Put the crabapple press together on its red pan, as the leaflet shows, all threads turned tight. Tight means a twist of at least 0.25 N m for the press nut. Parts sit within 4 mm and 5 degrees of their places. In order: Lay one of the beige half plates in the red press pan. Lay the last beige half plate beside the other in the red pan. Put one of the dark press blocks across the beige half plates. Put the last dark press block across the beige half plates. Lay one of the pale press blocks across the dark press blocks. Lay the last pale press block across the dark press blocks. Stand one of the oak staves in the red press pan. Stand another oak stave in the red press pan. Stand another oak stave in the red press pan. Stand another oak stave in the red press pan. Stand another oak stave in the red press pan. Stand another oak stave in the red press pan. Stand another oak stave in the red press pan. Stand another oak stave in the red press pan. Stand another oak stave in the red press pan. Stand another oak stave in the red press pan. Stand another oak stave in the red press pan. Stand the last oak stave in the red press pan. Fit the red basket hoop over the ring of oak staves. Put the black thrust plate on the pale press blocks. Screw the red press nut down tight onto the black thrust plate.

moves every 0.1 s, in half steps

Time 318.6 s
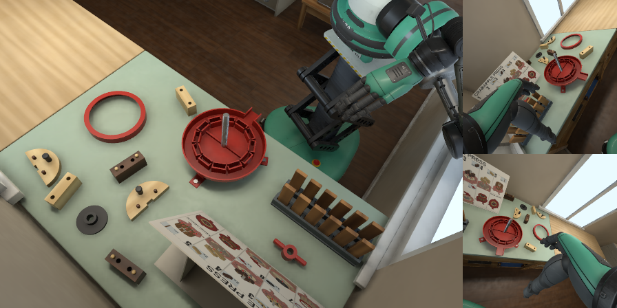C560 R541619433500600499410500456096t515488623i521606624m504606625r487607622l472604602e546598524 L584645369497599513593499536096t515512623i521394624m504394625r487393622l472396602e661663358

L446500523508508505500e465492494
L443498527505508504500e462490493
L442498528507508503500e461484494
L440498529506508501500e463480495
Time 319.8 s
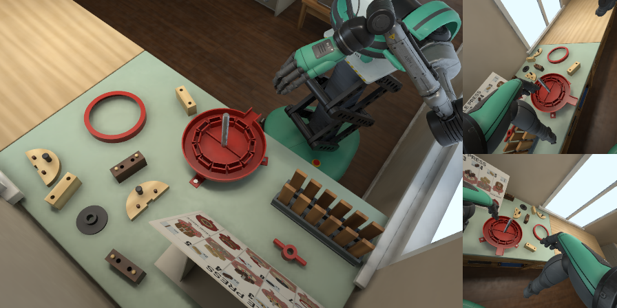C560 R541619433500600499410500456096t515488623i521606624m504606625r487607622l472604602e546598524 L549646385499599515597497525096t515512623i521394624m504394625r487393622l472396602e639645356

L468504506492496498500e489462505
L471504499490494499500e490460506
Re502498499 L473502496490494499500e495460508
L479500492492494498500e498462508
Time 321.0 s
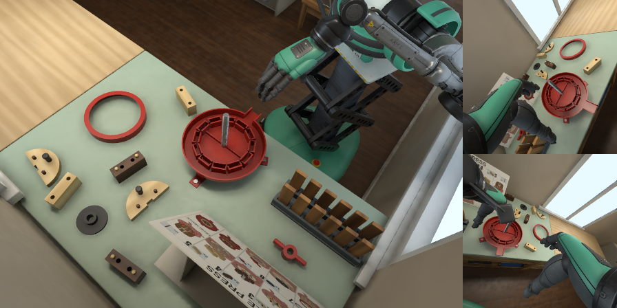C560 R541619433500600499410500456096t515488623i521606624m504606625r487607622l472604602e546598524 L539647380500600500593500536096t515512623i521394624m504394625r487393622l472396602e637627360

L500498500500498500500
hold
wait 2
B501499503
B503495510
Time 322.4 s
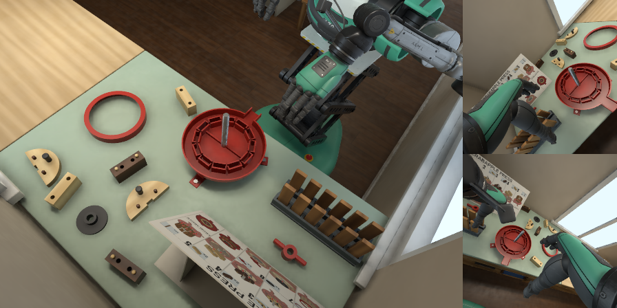C560 R538619417501600499426500433096t515488623i521606624m504606625r487607622l472604602e518598506 L551647365500600500580500561096t515512623i521394624m504394625r487393622l472396602e650627372

B529467577
B529466579
B529465580
B529466580
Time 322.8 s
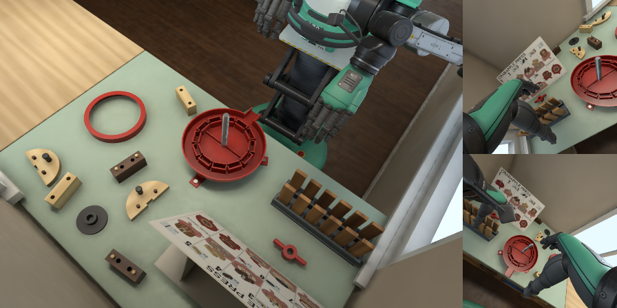C560 R538619402501600500444500417096t515488623i521606624m504606625r487607622l472604602e498598484 L563647355500600501563499578096t515512623i521394624m504394625r487393622l472396602e658627386

B529467577
B528468574
B526469570
B523472565
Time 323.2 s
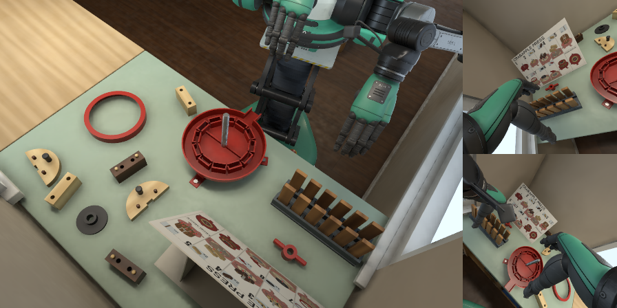C560 R542619389501600500464500407096t515488623i521606624m504606625r487607622l472604602e484598459 L577647348500600501544499590096t515512623i521394624m504394625r487393622l472396602e663627400

B521475558
B518478550
B515481541
B511485532
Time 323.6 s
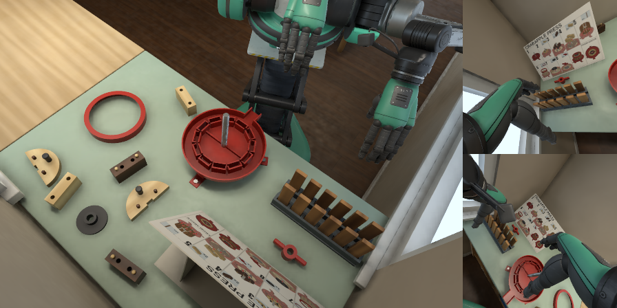C560 R546619380501600500479500402096t515488623i521606624m504606625r487607622l472604602e478598441 L587647345500600501529499596096t515512623i521394624m504394625r487393622l472396602e664627410

B508490523
B504495513
hold
hold
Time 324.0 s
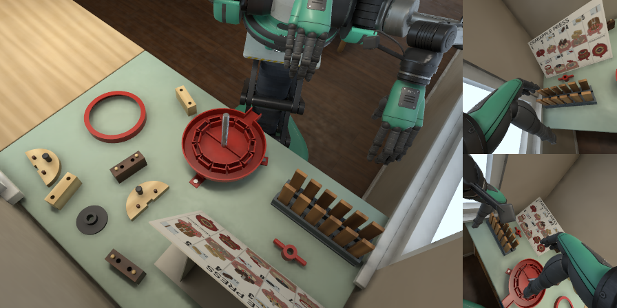C560 R548619378501600500483500401096t515488623i521606624m504606625r487607622l472604602e477598435 L591647345500600501525499597096t515512623i521394624m504394625r487393622l472396602e664627413

hold
hold
hold
hold
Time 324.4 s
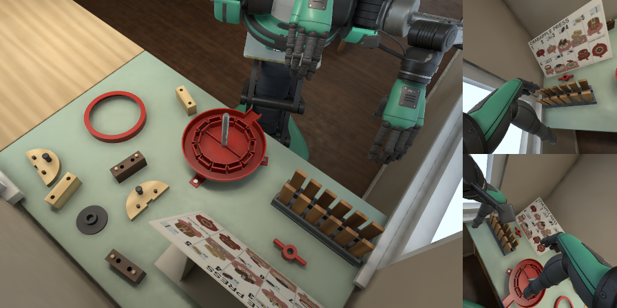C560 R548619378501600500483500401096t515488623i521606624m504606625r487607622l472604602e477598435 L591647345500600501525499597096t515512623i521394624m504394625r487393622l472396602e664627413

hold
R501498502
hold
hold
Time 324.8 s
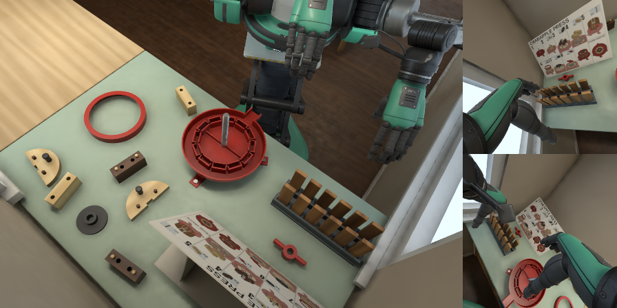C560 R548619378501600500483500401096t515488623i521606624m504606625r487607622l472604602e477598435 L591647345500600501525499597096t515512623i521394624m504394625r487393622l472396602e664627413

R499504498e500514488 L500504500e498514494
R501518497e499548461 L499520498e495550477
R501538494e499582439 L500538496e494586464
R499552491502500499500e501598435 L500552493503500501500e492600462
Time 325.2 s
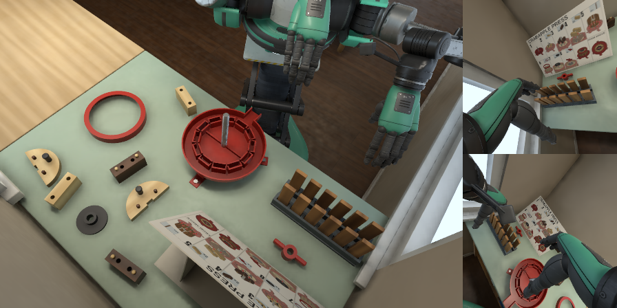C560 R548625378501600500483500401096t515488623i521606624m504606625r487607622l472604602e477607428 L590653345500600501525499597096t515512623i521394624m504394625r487393622l472396602e663637408

R498554494e506598439 L501556494e489600464
R499542498e510580453 L502542499e491584470
R500534504e512566464 L502532503e489576471
R500534507e507556474 L502532506e484582467
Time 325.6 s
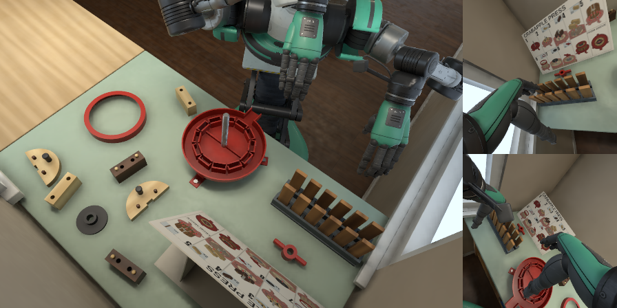C560 R548635377501600501483501401096t515488623i521606624m504606625r487607622l472604602e478626417 L591663344500600501525499597096t515512623i521394624m504394625r487393622l472396602e662656402

R502528506e505540485 L500528504e479580464
R502512506498500501500e505518497 L499512503498500501500e477562467
R500498507 L500496504e483534480
hold
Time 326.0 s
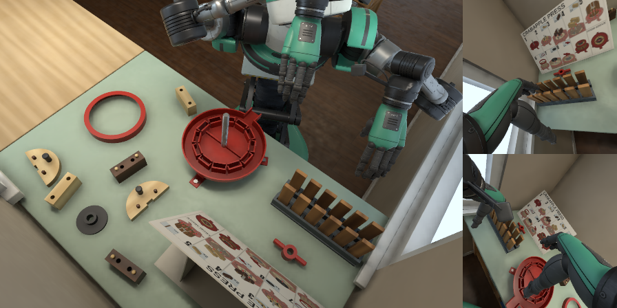C560 R548637378501600500483500401096t515488623i521606624m504606625r487607622l472604602e479632416 L591665345499600500525500597096t515512623i521394624m504394625r487393622l472396602e657670395

hold
hold
hold
hold
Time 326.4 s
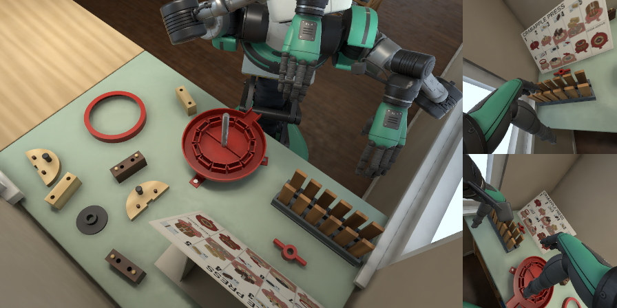C560 R548637378501600500483500401096t515488623i521606624m504606625r487607622l472604602e479631416 L591665345500600501525499597096t515512623i521394624m504394625r487393622l472396602e657669395

Ri501500500r500489501l500498501
Ri502500500m501500500r500458494l502476507
Ri502500500m502500500r502437467l506446496
Rm502500500r503451448l507440468
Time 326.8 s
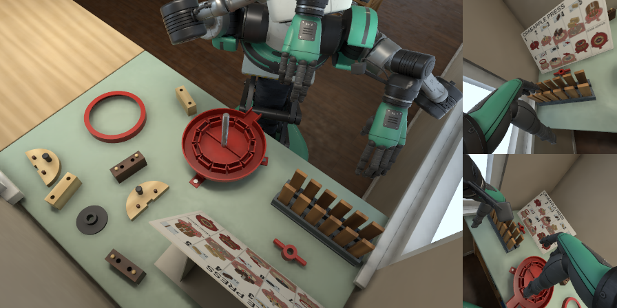C560 R548637378501600500483500401096t515488623i523605624m505606625r489549601l476561605e479631416 L591665345500600501525499597096t515512623i521394624m504394625r487393622l472396602e657669395

Rl505463455
Rl501490466
R500500500
Ri500498501r500501495l500501494
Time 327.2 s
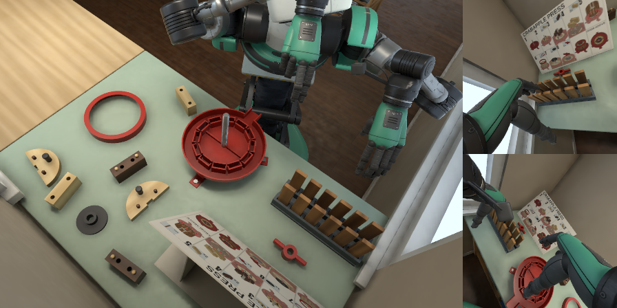C560 R548637378501600500483500401096t515488623i523606624m506606625r490539570l478538563e479631416 L591665345500600501525499597096t515512623i521394624m504394625r487393622l472396602e657669395

R481512493500504500500t500506501i500491501m500494500e480498510
R453530482500508500500t500511501i500486501m500488500e450494530
R423546473500512500500t500512501i501488500m500488500e427492549
R403558467500518500500t500513500i501490500m500488500e419498559
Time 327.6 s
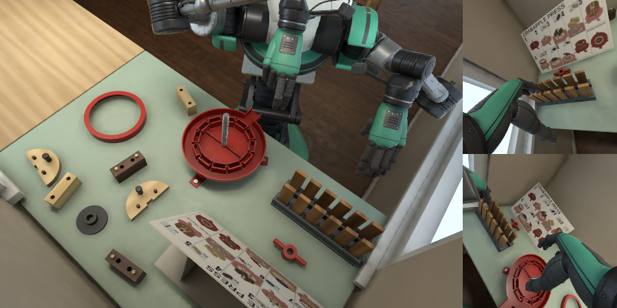C560 R536645373501600500476500403077t515500624i524590626m506594625r490540566l479539560e470630422 L591665345500600501525499597096t515512623i521394624m504394625r487393622l472396602e658669396

R394564463500524500500t500512500i500489500m500488500e427516546
R395566462500526500500t500513500i500489500m500488500e437534531 L500500500
R397566461500526500500t500512500i500489500m500488500e444542524
R395566462501528502500t500511500i500489500m500488500e451540524
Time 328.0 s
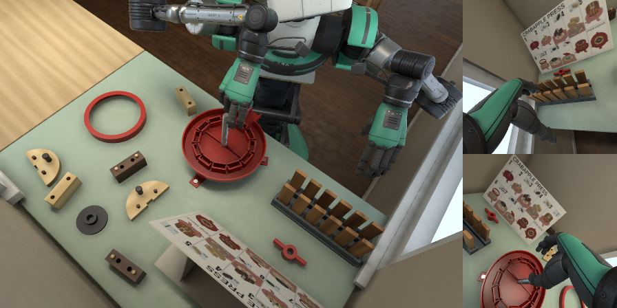C560 R513659365501600500458500409047t515515624i524576626m506578625r490540566l479539560e455636430 L591665345500600501525499597096t515512623i521394624m504394625r487393622l472396602e657669396

R395566462501530502500t500510500i500494500m500493500
R395564462498530501500t500502500i500496500m500495500
R394564461498530501500t500503500m500497500
R394566461501530502500t500504499i500496499m500497499
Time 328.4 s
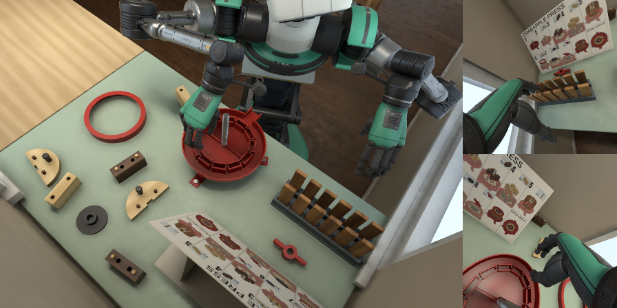C560 R493672358501600500440500420035t515521624i524571626m506572625r490540566l479539560e446646434 L591665345500600501525499597096t515512623i521394624m504394625r487393622l472396602e658669396

R395566462501530502500t501516497i499491498m500492498r500500497l500501498e477530517
R397566461498530501500t500502500i500499500m500499500r500500499l500501500e483526514
R397564461498528501500t500496501i500503501r500500501e485528510
R396566460498526501500
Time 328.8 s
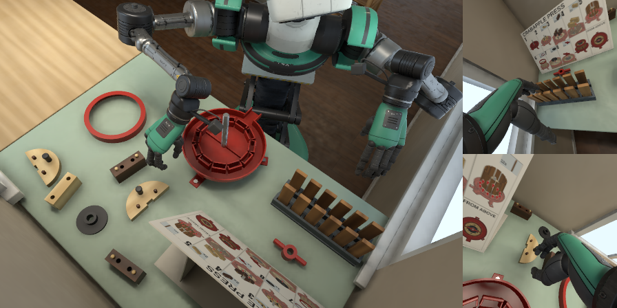C560 R467688348500600500423501437029t515525624i524569625m506569625r490540566l478540560e442652437 L591665345500600501525499597096t515512623i521394624m504394625r487393622l472396602e657670395

R397562461498522501500
R401560464500518500500i500501500m500501500
R425552472498514501500
R459540484
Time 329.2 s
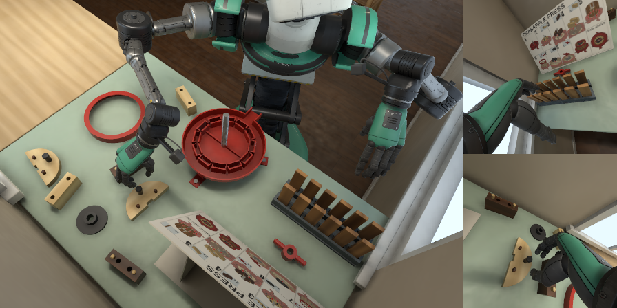C560 R448701341500600500415500447032t515523624i524570626m506570625r490540566l478540560e441658436 L590665345500600501525499597096t515512623i521394624m504394625r487393622l472396602e657669395

R486524493
R496512498
R499504498500500500500
hold
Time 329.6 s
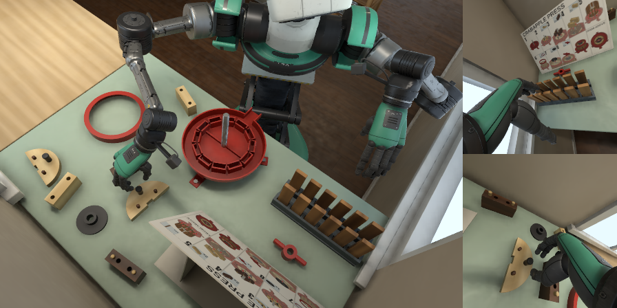C560 R447704341500600500415500447032t515523624i524570626m506570625r490540566l478540560e441660436 L591665345500600501525499597096t515512623i521394624m504394625r487393622l472396602e657669395

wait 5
R501498502
hold
hold
R499502498
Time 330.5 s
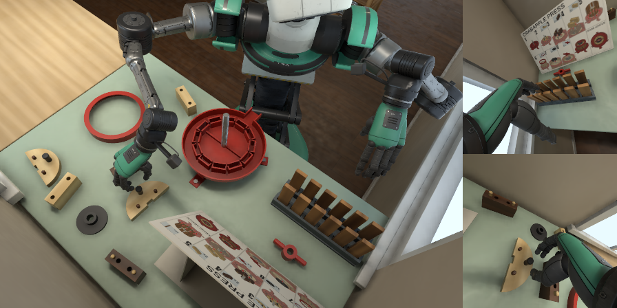C560 R447704341500600500415500447032t515523624i524570626m506570625r490540566l478540560e441660436 L591665345500600501525499597096t515512623i521394624m504394625r487393622l472396602e657669395

R498524494
R500548488
R499550491
R500536496t500503500i500497500m500498500
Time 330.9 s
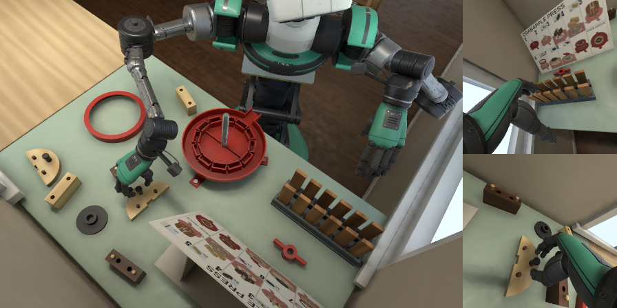C560 R447711339500600500415500447032t515523624i524570626m506570625r490540566l478540560e442662435 L591665345500600501525499597096t515512623i521394624m504394625r487393622l472396602e657669395

R500518500t500505500i500494500m500495500
Rt500505500
Rt500505500i500494500m500495500
Rt500504500i500494500m500495500
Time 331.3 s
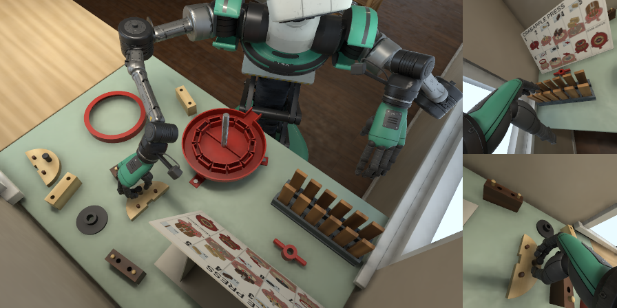C560 R447714339500600500415500447021t515529624i524564626m506565625r490540566l478540560e442663434 L591665345500600501525499597096t515512623i521394624m504394625r487393622l472396602e657669395

Rt500504500i500494500m500495500
Rt500504500i500494500m500495500
Rt500504500i500494500m500495500
Rt499505500i500493499m500495500
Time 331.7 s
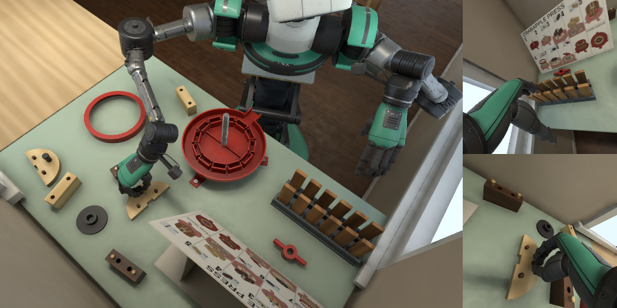C560 R447714339500600500415500447010t516533625i524557626m506559625r490540566l478540560e441663434 L591665345500600501525499597096t515512623i521394624m504394625r487393622l472396602e657669395

Rt500503499i499497499m500499499
Rt501509497i499496498m500498498r500500498l501500498
Rt501514495i498495498m500495497r500500497
R501494502t502515495i498493497m500494497r500500497l501500497
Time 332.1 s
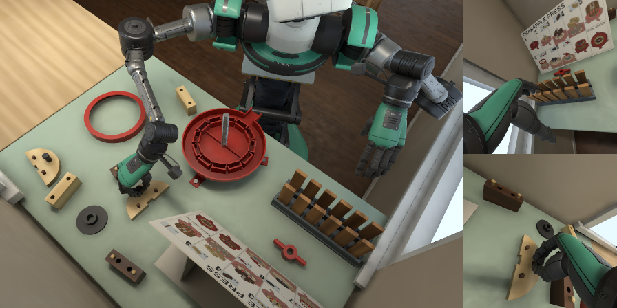C560 R447714339500600500415500447008t515534624i524555626m506559625r490540565l479540558e441663434 L591665345500600501525499597096t515512623i521394624m504394625r487393622l472396602e657669395

R505476504500496500500i498492497m500492497r500500497
R512452507500488500500r500500497l500500498
R527428513500466500500r500500497l500500498e488476526
R541414519500444500500m499493497r500500497l500500498
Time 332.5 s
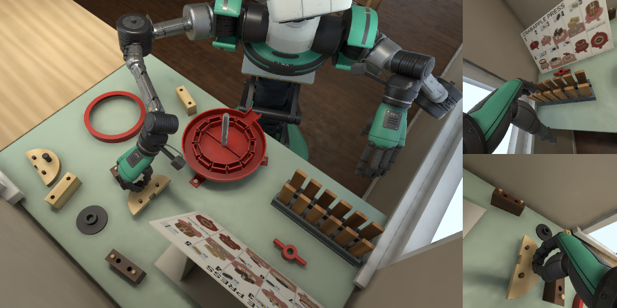C560 R450705340500600500423500437007t516535624i524555625m507558625r490540561l479540555e440661437 L591665345500600501525499597096t515512623i521394624m504394625r487393622l472396602e657669395

R548416524500434500500
R551428524500430500500r500501497l500501498
R558444527500430500500
R564460530502432499500
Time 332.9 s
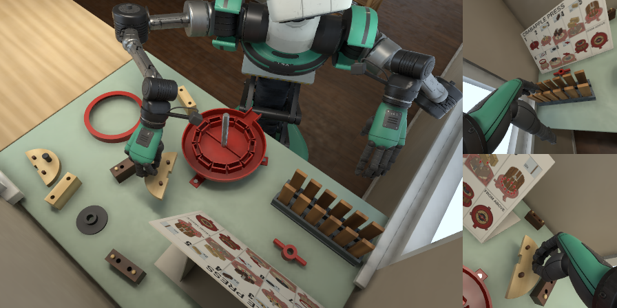C560 R461689346499600500464500407007t516535624i524555625m506558625r490541558l479541553e437659446 L591665345500600501525499597096t515512623i521394624m504394625r487393622l472396602e657669395

R568476532502432499500t501514496r499501498l500501498e491498523
R572488535502430499500e492500521
R576498537501430497500
R579508538501432497500r500502499
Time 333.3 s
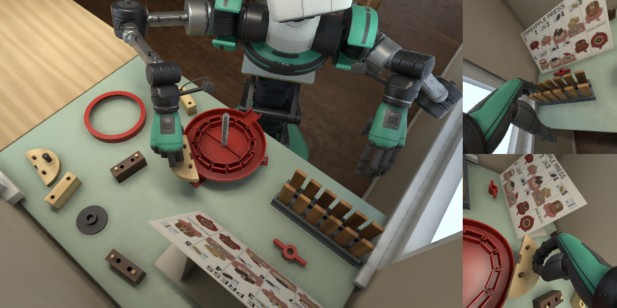C560 R477686353499600500515500401007t516535624i524555625m506558625r490542556l478542551e435659450 L591665345500600501525499597096t515512623i521394624m504394625r487393622l472396602e658669396

R584516539502434499500
R585520541502440499500
R568516532501458497500
R545512521502478499500
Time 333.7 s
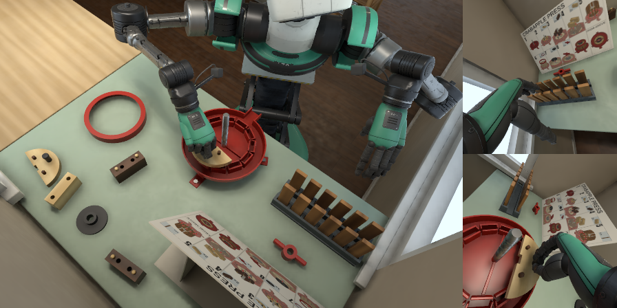C560 R494689361499600499554500416007t516535624i524555625m506558625r490543555l478542551e435661449 L591665345500600501525499597096t515512623i521394624m504394625r487393622l472396602e658669396

R525508513502490499500
R513502506
hold
hold
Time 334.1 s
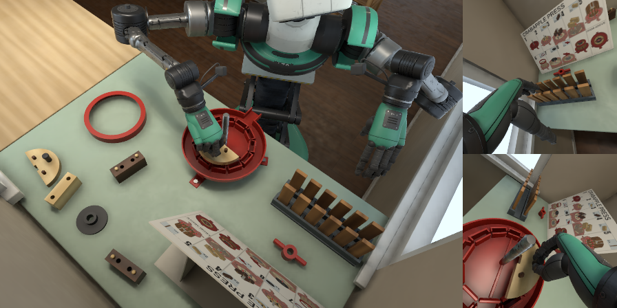C560 R497690362499600500558500418007t516535624i524555625m506558625r490543555l478542551e435661448 L591665345500600501525499597096t515512623i521394624m504394625r487393622l472396602e658669396

hold
hold
hold
R504506510501496497500
R509510518500494493500
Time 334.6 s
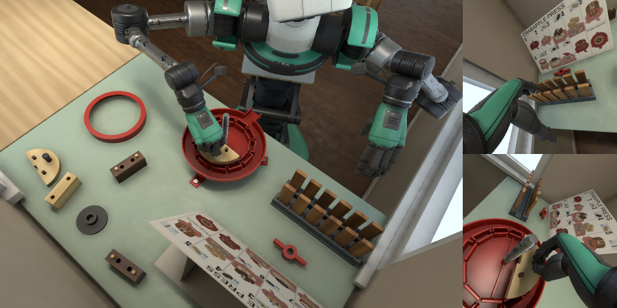C560 R498691363501600500559500419007t516535624i524555625m506558625r490543555l478542551e435662449 L591665345500600501525499597096t515512623i521394624m504394625r487393622l472396602e658669396

R510510520500494493500
R508508516501496494500
R505512508
R502514503502498499500
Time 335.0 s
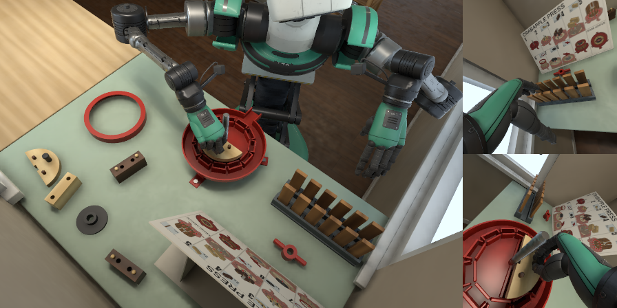C560 R499694366504600501561498421007t516535624i524555625m506558625r490543555l478542551e434663451 L591665345500600501525499597096t515512623i521394624m504394625r487393622l472396602e658669396

R499514498e498500504
R496512498e499496503
R497512499
R500512500
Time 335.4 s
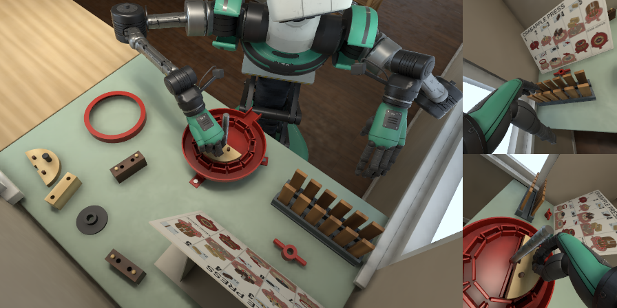C560 R499697366505600501561498421007t516535624i524555625m506558625r490543555l478542551e434663452 L591665345500600501525499597096t515512623i521394624m504394625r487393622l472396602e658669396

R501514502
R500512500t500514495i499494498
R500510500
R501508502
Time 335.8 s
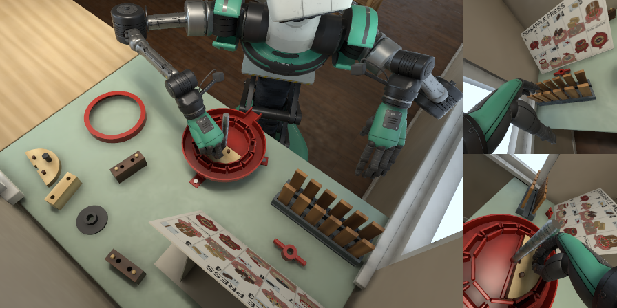C560 R499700366505600501561498421006t515535624i524555626m506559625r490543555l478542551e434664452 L591665345500600501525499597096t515512623i521394624m504394625r487393622l472396602e658669396

R502506503
hold
R501502502
hold
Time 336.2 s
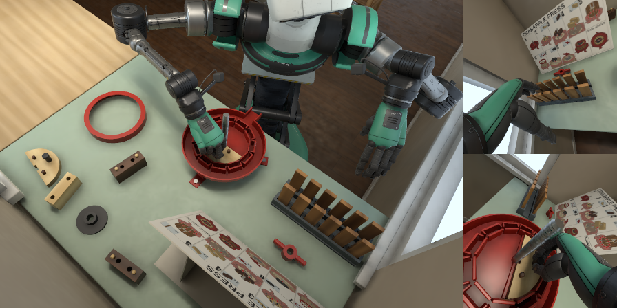C560 R499700366505600501561498421006t515535624i524555625m506559625r490543555l478542551e434664452 L591665345500600501525499597096t515512623i521394624m504394625r487393622l472396602e658669396

hold
Rt500507498i499497499m500496498
Rt499500500i500499500m500499500
Rt500499500i500501500m500501500
Rt500499500i500502500m500502500
Rt500499500i500503500m500502500
Rt500498500i500503500m500503500
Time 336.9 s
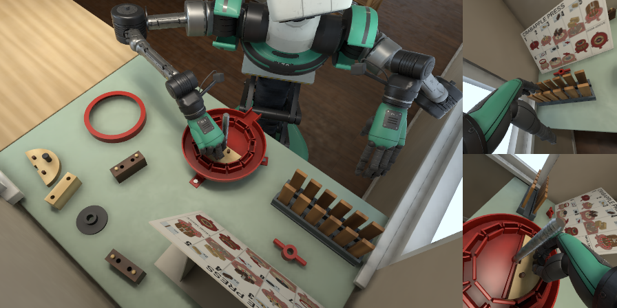C560 R499700366505600501561498421012t515533624i524558626m506561625r490543555l478542551e434665452 L591665345500600501525499597096t515512623i521394624m504394625r487393622l472396602e658669396

Rt500494500i500509500m500506500r500498504l500499503
Rt500496500i500507500m500504500
Rr500498507l501498506
Rm501500500r500500504
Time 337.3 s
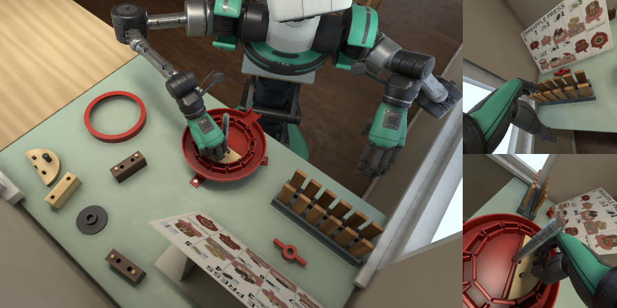C560 R499700366505600501561498421022t515529624i524565626m506566625r490541562l478540556e434665452 L591665345500600501525499597096t515512623i521394624m504394625r487393622l472396602e658669396

R500488500r500500504l500500503
R498468501i499500500l500500502
R475456502498504501500t500495500i499505500m500504500r500500502
R433458500498512501500m500505500r500500502
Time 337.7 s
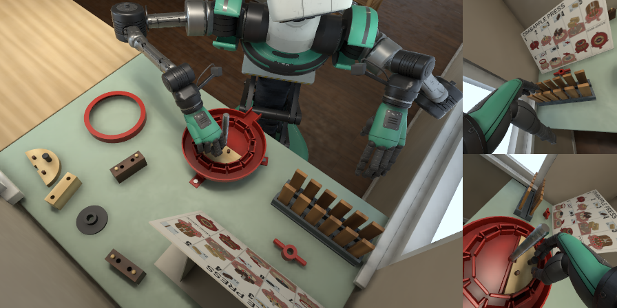C560 R495694366504600500560498420027t515526625i523568626m507568625r490541565l478539559e434664453 L591665345500600501525499597096t515512623i521394624m504394625r487393622l472396602e658669396

R397462499498518504500l501500501
R381470500498522504500r500499501
R376478499499528506500
R374486500497530507500
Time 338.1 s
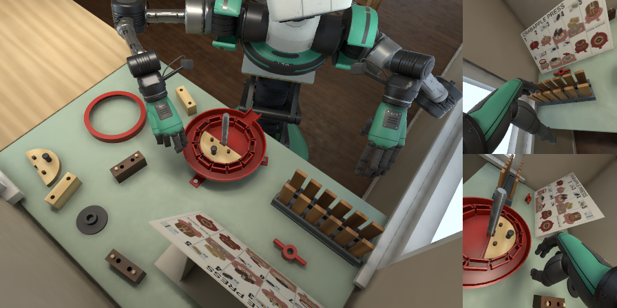C560 R469688366501600498544498410032t515524624i523570626m507571625r490540566l479539559e431665463 L591665345500600501525499597096t515512623i521394624m504394625r487393622l472396602e658669396

R373494498497532507500
R373504498498534508500
R375510497498536508500
R376516499498536508500
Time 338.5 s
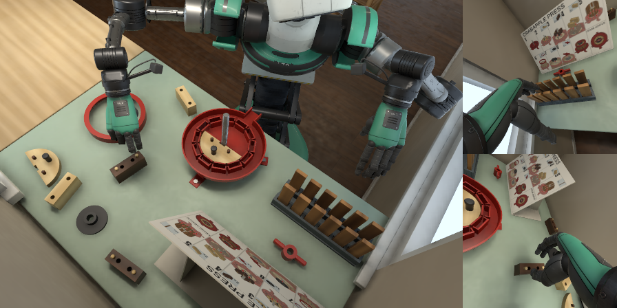C560 R445689365496600497523498403032t515524624i523570626m507571625r490540566l479539559e431667469 L591665345500600501525499597096t515512623i521394624m504394625r487393622l472396602e658669396

R376520499499536510500
R375522497499536510500
R376524496501534509500
R376524496501532509500
